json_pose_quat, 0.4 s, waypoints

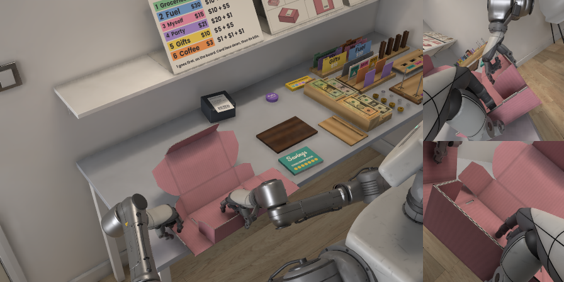R 603 7 10, 9 2 -100, 98 19 10, 54, tips 11 6 134, 16 105 134, 7 47 80, -11 44 71. L 644 221 57, 1 -29 -96, -2 96 -29, 5, tips 16 -35 134, 17 -66 135, 7 -47 80, -11 -44 71. Base. Camera -199 664 1198, 63 -45 -63, -60 -80 -3
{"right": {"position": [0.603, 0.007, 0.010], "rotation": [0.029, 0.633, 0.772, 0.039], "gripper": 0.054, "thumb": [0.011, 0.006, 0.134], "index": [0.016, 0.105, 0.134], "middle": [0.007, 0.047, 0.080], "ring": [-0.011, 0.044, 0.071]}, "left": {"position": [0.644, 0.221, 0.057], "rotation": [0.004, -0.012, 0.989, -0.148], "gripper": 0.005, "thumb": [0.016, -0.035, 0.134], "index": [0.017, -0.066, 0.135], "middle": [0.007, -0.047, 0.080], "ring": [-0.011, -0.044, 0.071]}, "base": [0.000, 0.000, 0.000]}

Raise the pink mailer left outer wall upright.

{"right": {"position": [0.596, 0.006, -0.010], "rotation": [0.003, 0.629, 0.778, 0.001], "gripper": 0.040, "thumb": [0.012, 0.011, 0.134], "index": [0.021, 0.065, 0.133]}, "left": {"position": [0.645, 0.221, 0.056], "rotation": [0.003, -0.012, 0.989, -0.149], "gripper": 0.000, "thumb": [0.016, -0.039, 0.134], "index": [0.017, -0.060, 0.135], "middle": [0.006, -0.047, 0.080], "ring": [-0.011, -0.043, 0.071]}}
